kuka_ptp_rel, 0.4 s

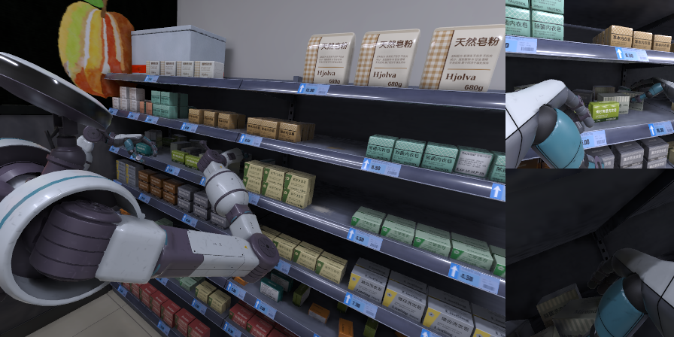R joints 91 19 -55 104 -2 -72 113, 888 102 1194, 68 59 -44, 73 -58 36, 87, tips 22 5 154, 30 112 155, 6 112 154. L joints 39 50 30 121 86 -72 25, 619 407 1182, 32 -65 -69, -91 -1 -41, 51, tips 22 -23 153, 30 -93 155, 6 -94 154. Torso joints 422. Base. Camera -99 -693 1501, 80 54 -26, 58 -81 10

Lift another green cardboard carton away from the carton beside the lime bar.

R: PTP_REL {A1 0.15, A2 -1.16, A3 -1.63, A4 -1.91, A5 -1.46, A6 -1.42, A7 0.58}
R: GRIP(86.8)
L: GRIP(50.4)
